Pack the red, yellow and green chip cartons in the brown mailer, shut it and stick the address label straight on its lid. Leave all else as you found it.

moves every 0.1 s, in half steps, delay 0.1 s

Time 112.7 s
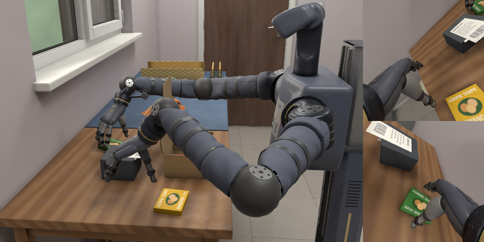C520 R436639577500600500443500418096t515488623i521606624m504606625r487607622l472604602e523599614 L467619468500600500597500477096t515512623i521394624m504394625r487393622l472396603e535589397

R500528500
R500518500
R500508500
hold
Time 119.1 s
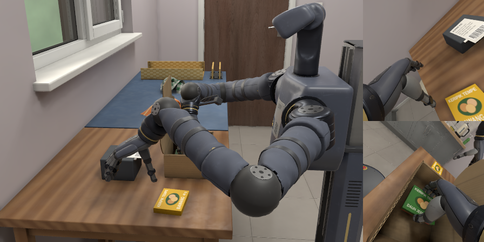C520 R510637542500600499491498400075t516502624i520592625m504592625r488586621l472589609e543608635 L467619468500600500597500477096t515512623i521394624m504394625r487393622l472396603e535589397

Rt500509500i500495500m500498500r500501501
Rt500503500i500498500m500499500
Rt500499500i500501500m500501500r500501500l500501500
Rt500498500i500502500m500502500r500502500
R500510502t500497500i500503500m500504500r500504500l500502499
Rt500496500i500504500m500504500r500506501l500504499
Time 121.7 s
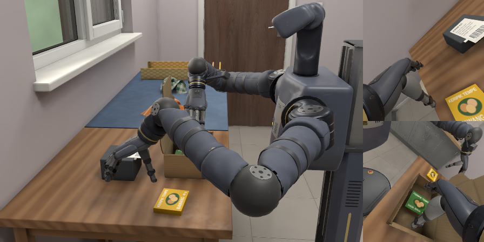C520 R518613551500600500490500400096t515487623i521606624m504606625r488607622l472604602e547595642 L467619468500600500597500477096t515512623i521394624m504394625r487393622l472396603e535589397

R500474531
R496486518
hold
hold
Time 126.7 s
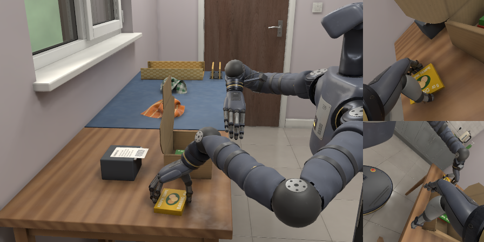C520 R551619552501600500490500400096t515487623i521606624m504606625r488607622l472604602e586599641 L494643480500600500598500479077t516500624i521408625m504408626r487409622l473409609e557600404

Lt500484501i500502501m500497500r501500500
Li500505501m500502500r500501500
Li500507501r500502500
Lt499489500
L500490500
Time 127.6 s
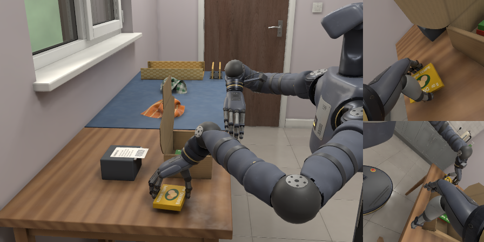C520 R551619552501600500490500400096t515487623i521606624m504606625r488607622l472604602e586599641 L495637481500600500597500475076t515495625i521406626m504405626r488405621l473408608e557596404

L557420534500546500500
L568424546500556500500
L574434560500560500500
L573452574500560500500
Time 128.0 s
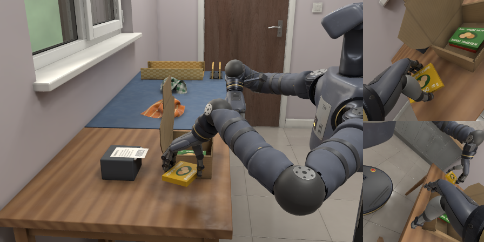C520 R551619552501600500490500400096t515487623i521606624m504606625r488607622l472604602e585599641 L507620489500600500582500443076t515495625i521406626m504405626r488405621l473408608e557591403

L568468589500560498500e464488538
L549482602500562498500e449492561
L517492607500562500500
L488498610500560500500
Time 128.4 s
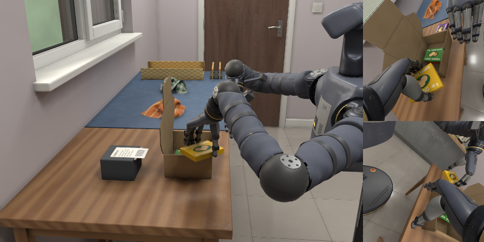C520 R551619552501600500490500400096t515487623i521606624m504606625r488607622l472604602e585599641 L519614506500600500553500415076t515495625i521406626m504405626r488405621l473408608e550589411

L468500612500558498500
L461504606502554498500
L461508594502548500500
L468512571502538502500
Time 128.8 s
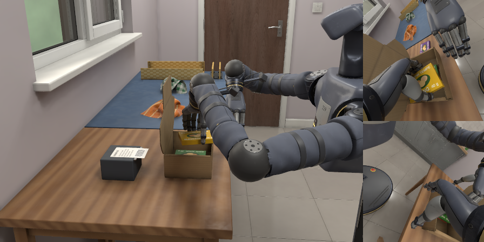C520 R551619552501600500490500400096t515487623i521606624m504606625r488607622l472604602e585599641 L514614530501600500512500401076t515495625i521406626m504405626r488405621l473408608e538591434

L476516548502528502500
L486514528502516502500
hold
hold
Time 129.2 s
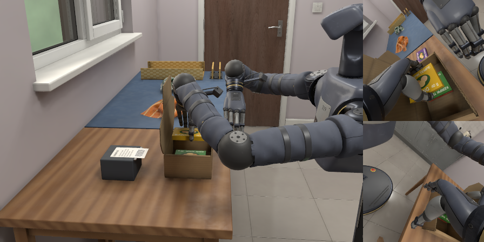C520 R551619552501600500490500400096t515487623i521606624m504606625r488607622l472604602e585599641 L509617542500600500490500401076t515495625i521406626m504405626r488405621l473408608e534592450

hold
hold
L500516498e501500494
L501534496
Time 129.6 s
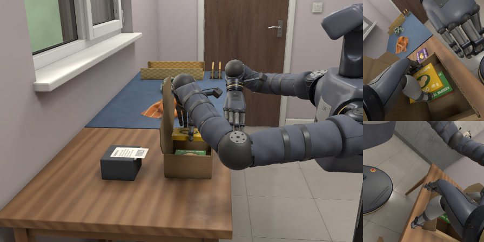C520 R551619552501600500490500400096t515487623i521606624m504606625r488607622l472604602e585599641 L509617542500600500490500401076t515495625i521406626m504405626r488405621l473408608e534592449

L504548493
L504556493
L503552496
L502544498
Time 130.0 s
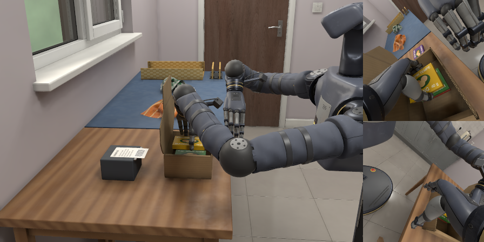C520 R551619552501600500490500400096t515487623i521606624m504606625r488607622l472604602e586599641 L510627541500600500490500401076t515495625i521406626m504405626r488405621l473408608e535597447

L500530500
L500518500
hold
hold
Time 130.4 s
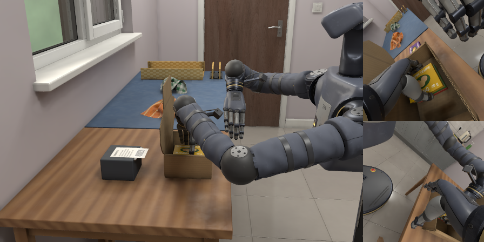C520 R551619552501600500490500400096t515487623i521606624m504606625r488607622l472604602e586599641 L510634541500600500490500401076t515495625i521406626m504405626r488405621l473408608e536601446

hold
hold
R492480500500510502500 Lt500492500i500505500m500502500
R481458502498522502500 Lt500497500i500502500m500501500r500501500
R470436506497532504500 Lt500501500i500499500m500499500r500499500l500499500
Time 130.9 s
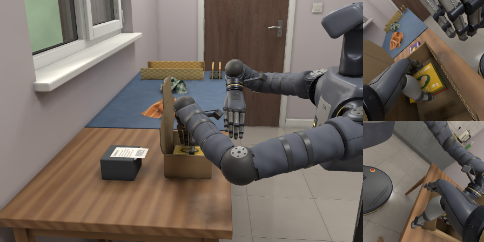C520 R550616552500600500485500401096t515487623i521606624m504606625r488607622l472604602e585597641 L510634541500600500490500401076t515496625i521406626m504405625r488405621l473408608e536601446

R462420507497538504500 L500496500t500502500i500498500m500497500r500497500l500498499
R453408503497546504500 L500482500t500503500i500497500m500496500r500496500l500497499
R443400501495552505500 L500466498t500504500i500496500m500495500r500495500l500495498
R435398497495554507500e468436477 L501446494502498500500t500513499i500494500m500492500r500490500l500490495e498490502
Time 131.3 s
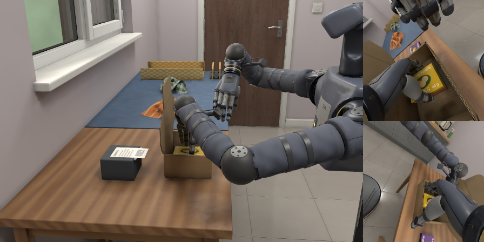C520 R542601553498600498460498408096t515487623i521606624m504606625r488607622l472604602e582590640 L510633541500600500490500401081t515498625i521403626m504402626r488403621l473408608e536600447

R432400493495554505500 L503430484506492501500i500493499m500493500r500492500l500492496e498466481
R431402490497554505500 L506418460513478505500t500509499l499493496
R427406489497554505500 L507412434521462508500l499494497
R420416490496556507500 L510414420525454509500
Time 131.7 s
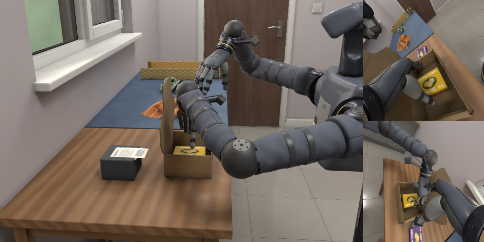C520 R525577553492600496424492436096t515487623i521606624m504606625r488607622l472604602e572572631 L510616535497600507502507400096t515512623i521395625m504394626r487393622l473399604e538593434

R412430493496556507500 L508418418527454509500
R400456499495556507500 L505422422527454509500
R394488501495554507500 L499428424527452507500
R400532502497546505500e471498460 L484436425527452507500
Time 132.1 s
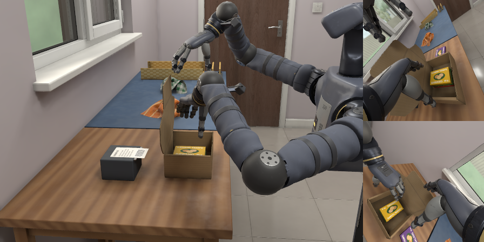C520 R505564551487599497405486473096t515487623i521606624m504606625r488607622l472605602e564563619 L511598518484596524534528410096t515512623i521396625m504394626r487393621l472395602e549591413

R414566501499536504500e478516475 L469446429527452509500
R438582502499522504500 L443466438527452509500
R463582503500510502500 L421486448527454509500
R479566502 L407508467525454509500e507524495
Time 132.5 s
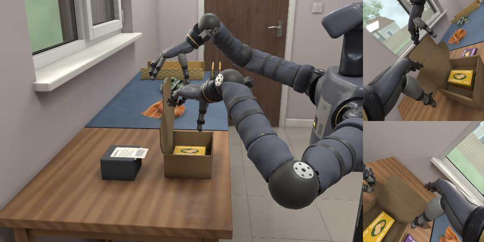C520 R490574552484599499401484495096t515487623i521606624m504606625r488607622l472605602e561566616 L503588505469589533558545432096t515512623i521396625m504394626r487393621l472395602e556591404

R488546500 L403524483525454509500
R496524499 L412530493523460509500
R500508500500502500500 L425528497519468508500
L443522499513476505500
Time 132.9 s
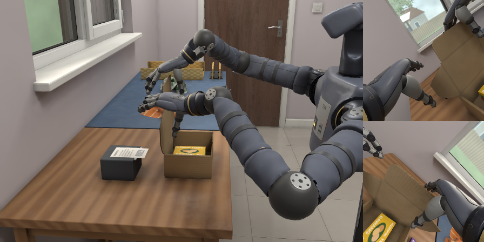C520 R486585552484599499401484496096t515487623i521606624m504606625r488607622l472605602e560571616 L481592500451579536573560467096t515512623i521396625m504394626r487393621l472395602e554600407

L461516500509482504500
R500500500 L480508500504490503500
hold
hold
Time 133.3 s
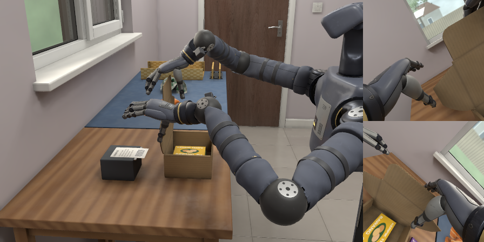C520 R486585552484599499401484497096t515487623i521606624m504606625r488607622l472605602e560571616 L473595500445576535574563478096t515512623i521396625m504394626r487393621l472395602e553604411

hold
R500516500 Lt500487502i500508501m500508500r500509500l500506503
R500532500500498502500 Lt500484502i500512501m500512500r500512500l500509505
R510532500501498506500 Lt500486501m500511500r500512500
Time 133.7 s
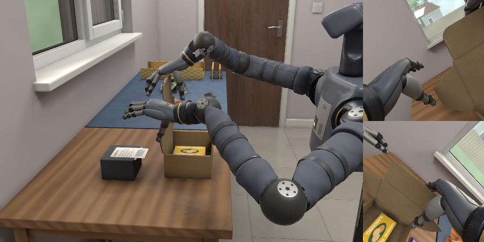C520 R486587552484599499401484497096t515487623i521606624m504606625r488607622l472605602e560572616 L473595500445576535574564478091t515505625i521402627m504398626r488398622l472399604e553604411

R523520498500500512500 Lt500491499i500505498m500511499r500512500l500506503
R531510496499500516500 L502500500t500493500i500506499m500511500r500511500l500509503
R533512496498500518500 Lt500496500i500503500m500505500r500505500
R529516496500500520500 Li500505500m500504500r500503500
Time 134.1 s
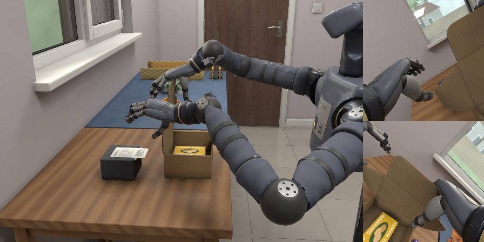C520 R491590551474596499404474496096t515487623i521606624m504606625r488607622l472605602e562576621 L474595500445576535574564478065t515492625i521412626m504413625r488414622l472410609e553604411

R525520497499500524500e518516524 Lt500499500i499500500m500500499l500502500
R523528496498500528500 Lt500495500i500502500m500501500
R523536496498500528500 Lt500501500i500500499
R515544497498500528500 Lt500497500i500503500m500502501
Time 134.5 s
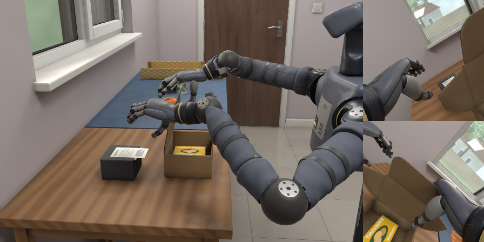C520 R497591550454589499411454497096t515487623i521606624m504606625r488607622l472605602e566579626 L474594500445576535574564478060t515489625i521414626m504414625r488415622l472413609e553604411

R502550498497500526500 Lt500502500i500502500
R492546498497500528500 Li500501500m500501500
R488534498497500534500
R484526499496500542500e511548506
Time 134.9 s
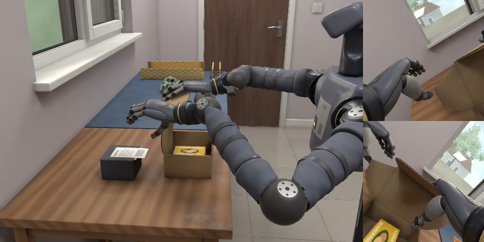C520 R497599550434575498425434497096t515487623i521606624m504607625r488607622l472605602e569590629 L473595500445576535574563478060t515490625i521416625m504416625r488415622l472413609e553604411

R480520500497500546500
R476516499497500548500
R475512501497498546500
R480510500498498542500
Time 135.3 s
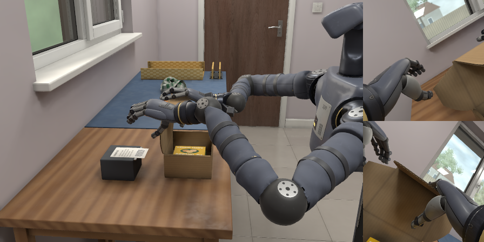C520 R492600550414552497448414498096t515487623i521607624m504607625r488607622l472605602e570599629 L473595500445576535574564478060t515491625i521416625m504416625r488415622l472413609e553604411

R485508501497500534500
R492506500498500520500
hold
hold
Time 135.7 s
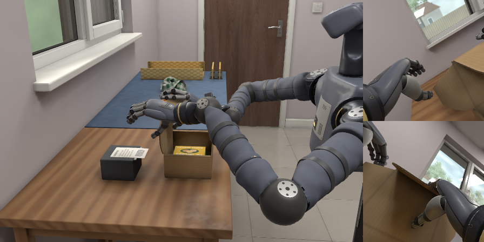C520 R490600550406534497466406499096t515487623i521606624m504607625r488607622l472605602e572606628 L473595500445576535574563478060t515491625i521416625m504416625r488415622l472413609e553604411

hold
R506498499500500480500t500508501i500492501m500491500r500491500l500494503e495472505 L500500500500498500500
R515492499500500457500t500512501i500488501m500488500r500488500l500491505
R520482500503500445500t500515501i500501500m500488500r500489500 L500500498
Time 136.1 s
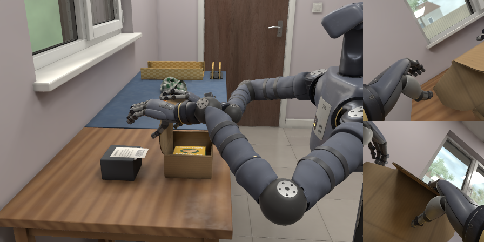C520 R491600550412548497452412499089t515495624i521599625m504599625r488599622l472599605e571601629 L473595500445576534574564479060t515491625i521416625m504416625r488415622l472413609e553604411

R522476502503500444500t500513500m500488500r500489500l500494503
R522468511502498451500t500502500i500501500m501500500r500495500l501495502e498430508
R523466527501498464500t500504501i500487501m500501500r500496500l501495502
R522468562501498476500t500504500i500495501m500496500r500498500l500498501
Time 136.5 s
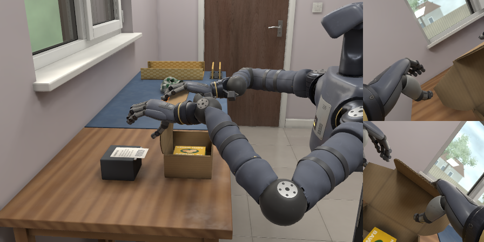C520 R496596551432573497427432497078t515504624i521601625m504592625r488590622l472593608e570591630 L473595499445576534574563479060t515491625i521416625m504416625r488415622l472413609e553604411

R517472591499498485500i500492500m500495500r500495500l500496501
R493468605495494495500i500490500m500495500l500496501
R471464606492492500500t500501500i500490500m500496500e585488556 Le500500498
R457480604489490502500t500502500i500503500m500499500e575496543
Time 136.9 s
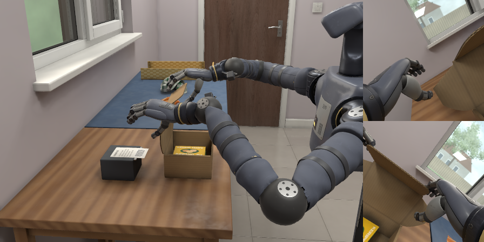C520 R497589570439579494421439496064t515509624i521588626m504587625r488586622l473588609e584585641 L473595500445576534574564479060t515491625i521416625m504416625r488415622l472413609e553604411

R452502597489488502500t500507500i500503500m500497500e563506533
R454526577489490502500t500501500i500501499m500499500
R459536551489492502500t500503500i500496500m500498500
R463534521491492502500t500496500i500495500m499500500
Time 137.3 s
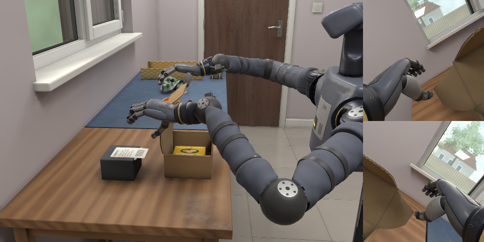C520 R487592590439577482422437495059t515512624i521588625m504584625r488585622l473587609e597586649 L473595500445576534574564479060t515491625i521416625m504416625r488415622l472413609e553604411

R469524500493492503500t500497500i500496500
R483512495
R495502497
Rm501500500
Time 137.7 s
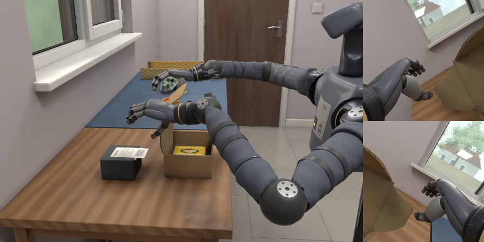C520 R482595590439576477423436494060t515510624i521584626m503584625r488585622l473587609e596588648 L473595500445576534574563479060t515491625i521416625m504416625r488415622l472413609e553604411

hold
R500500498 L502500502
R507502487 L509502514502500502500
R513502476500500502500 L518504524
R519504477 L522502521
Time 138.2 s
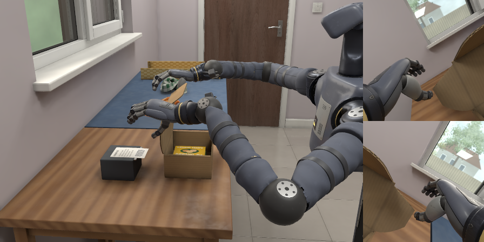C520 R483595588439576477423436494060t515510624i521584625m504584625r488585622l473587609e595589648 L475595502444575535574564479060t515491625i521416625m504416625r488415622l472413609e552605412

R522502484 L524500513
R521502488 L523502509t502500500
R520504490500500500500 L523504507t504500500
R525504489t505500501 L527504507500500500500t506499500
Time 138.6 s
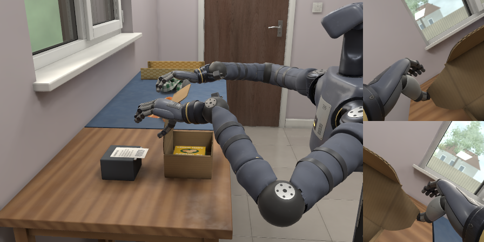C520 R487596585438575477424436494060t511509624i521584625m504584625r488585622l473587609e597590648 L479596504444575534573565479061t510491624i521416625m504416625r488415622l472413609e553606412

R531502486t507500501 L533502509t507499500
R535500478 L536500513t509499500
R532502474497498495500t509500500 L537500522503502496500e495496505
R521508467491492476500t510501500 L529506528505508474500t510499500
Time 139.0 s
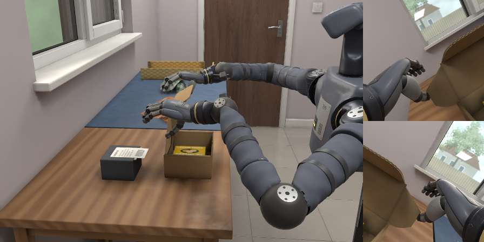C520 R494596582438575477424436493061t511508624i521584625m504584625r488585622l473587609e600590649 L486596505444575534573564478061t512491624i521416625m504416625r488415622l472413609e553606411

R511514465484484456500t508501500e475466493 L518512532507516453500
R501516464480480447500 L507516536509522443500t506499500
R495514464480478445500 L503516535509522443500t504499501
R495514464482478447500 L501514535509520447500t503499501
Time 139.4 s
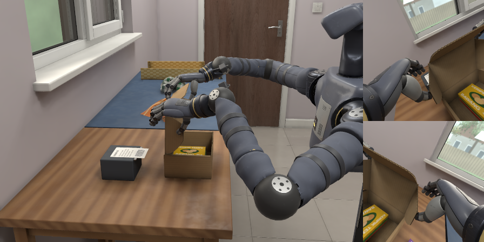C520 R497599575463586465410457491061t517509624i521584625m504584625r488585622l473587610e596585648 L490599511472586542586542472060t518491624i521416625m504416625r488415622l472413609e550602414

R494512466483480452500t502501500 L499512535508520449500t502499501
R494512468484484458500 L498510530507518454500t501499500
R493510472487486465500t501501500 L497510526505514464500t500499500
R493508482491490476500 L498508518505508476500
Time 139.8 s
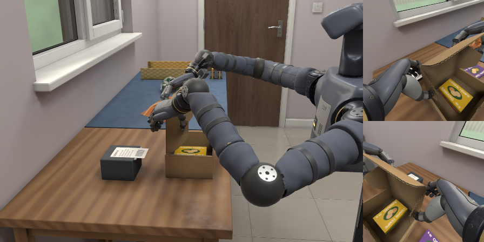C520 R497602567505586450403493478061t517509624i521584625m504584625r488585622l473587610e581583640 L492602519516586548591507459060t518491625i521416625m504416625r488415622l472413609e543600425

R496504489495496485500t500501500 L500504510503504484500
R501500494497498493500 L501502504t500499500
hold
R500500500
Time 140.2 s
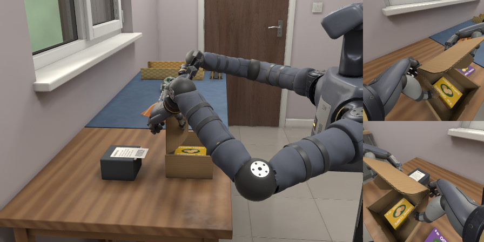C520 R497603565516583447403501474061t516509624i521584625m504584625r488585622l473587610e579584638 L492603521526583549590499456060t516490625i521416625m504416625r488415622l472413609e542600427

Lt501500500
R502500500t501501500 L502502500t501500500
R517504497501502506500 L516504501501500506500
R532508492501502515500 L533508500501500515500
R534510493502500519500 L535510499502500519500t501500500
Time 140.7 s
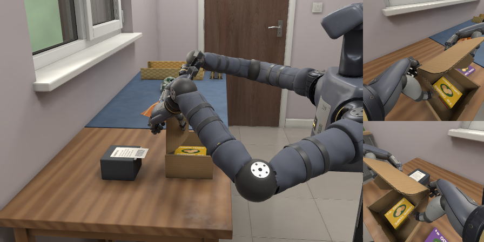C520 R498604564512584447403498475060t515509624i521584625m504584625r488585622l473587610e582585640 L494604522523584550590502456060t515491624i521416625m504416625r488415622l472413609e543601424

R529512496502500519500 L531512498502500519500t501500500
R527518497502500523500 L527518497502500523500
R527522497501500527500 L527524497501500525500
R529526498503500527500 L529524500503500527500
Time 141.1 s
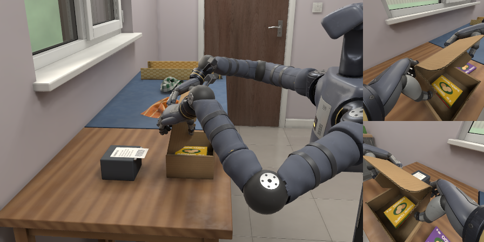C520 R504607563498586448405482475061t515509624i521585625m504584625r488585622l473587610e591587645 L500607521509586551588517456061t515491624i521415625m504416625r488415622l472413609e548606418

R527526497503500527500t501501501e541506520 L527526499503500527500i500502501e528522471
R523528496503500525500i500498500 L523528498503500527500
R521526496504498523500 L521526498501502525500
R516522499514488513500t500501500 L517520497489512516500i500503500
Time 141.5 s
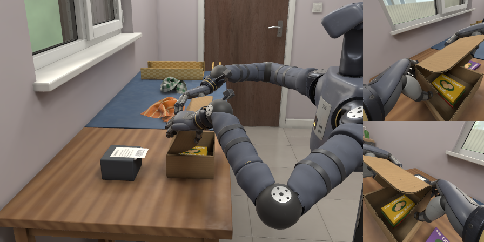C520 R509611563483585450409466474061t515509625i521586625m504584625r488585622l473587610e597589648 L504611521493585552583534456062t515491624i521414626m504416625r488415622l472413609e553610414

R512514502524480503500t500502500m500499500r500494500l500494500 L511514496475522505500t500496500i500501500m500501500r500505500l500504500
R508510502529476498500t500507499i500495500m500498499 L509512496469524502500t500491500i500503500m500502500
R510512500529476496500t501508499 L511512498471524502500t501489500i500505500m500503500
R513516498525480497500t501505500m500499500 L513514498475520501500t501495500i500504500m500502500r500501500
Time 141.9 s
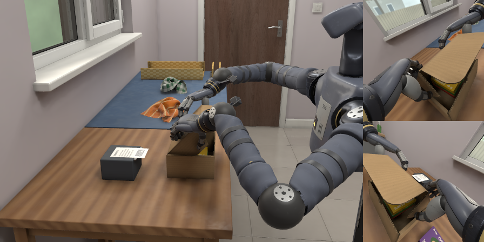C520 R512615564485592463417468455057t514512625i521585625m504583625r488580622l473581610e596588648 L508615519493592539572532439057t514487624i521414626m504417625r488419622l472417609e551605413

R513518498519484498500t501505500i500494500m500497500r500497500l500497500 L513518498482516500500t501496500i500505500m500503500r500503500l500503500
R513520498511490498500m500496500r500496500 L513520498490510500500t500497500i500505500m500504500r500504500l500504500
R510516500t500493500i500501500m500502500r500506500l500504500 L508516500t500508500i500501500m500497500r500495500l501497500
R502500502 L500502500i500499500
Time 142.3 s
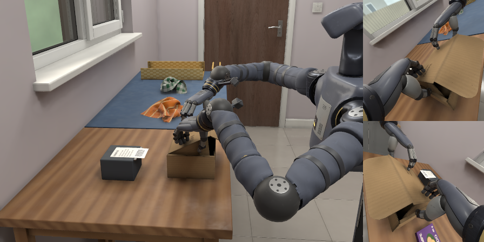C520 R514619564489596473421475444049t515517624i521582625m504580625r488577622l473579610e595587647 L510618519495596529566525429050t515482625i521417626m504419625r488422622l472420609e550604414

R491484502i500503500m500504501 L492484500m500495500
R480474500l500504500 L481474502t500503500i500498500m500498500l500497500
R473470501 L473470503m500500499
R463466503 L463468503i500499499m500501500
